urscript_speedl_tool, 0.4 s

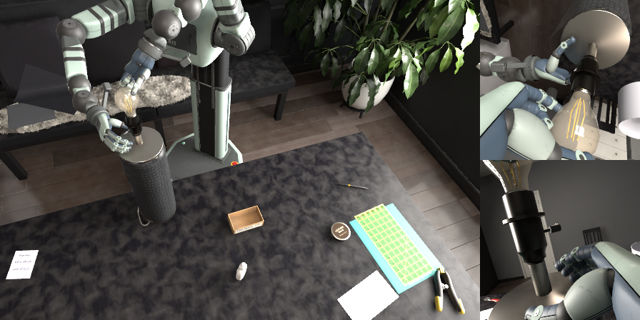R -270 767 625, 93 34 -16, -6 -28 -96, 57, tips 17 6 105, 18 74 106, 3 75 105, -9 76 102. L -246 602 630, -28 26 -93, 55 -75 -37, 40, tips 13 -2 105, 13 -73 105, 5 -37 62, -8 -34 55. Camera 1200, 5 81 59, 100 -7 0

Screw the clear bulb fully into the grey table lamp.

speedl(in_tool([0.000, 0.000, 0.000, 0.00, 0.00, 0.00]), a=5) # right
rq_move(74) # right
set_thumb([0.000, 0.000, 0.000]) # right
set_index([0.000, 0.000, 0.000]) # right
set_middle([0.000, 0.000, 0.000]) # right
set_ring([0.000, 0.000, 0.000]) # right
speedl(in_tool([0.008, 0.009, 0.002, 0.82, -0.97, 0.33]), a=5) # left
rq_move(178) # left
set_thumb([-0.002, -0.015, 0.000]) # left
set_index([0.000, 0.004, 0.000]) # left
set_middle([0.000, 0.000, -0.008]) # left
set_ring([0.000, 0.001, -0.004]) # left
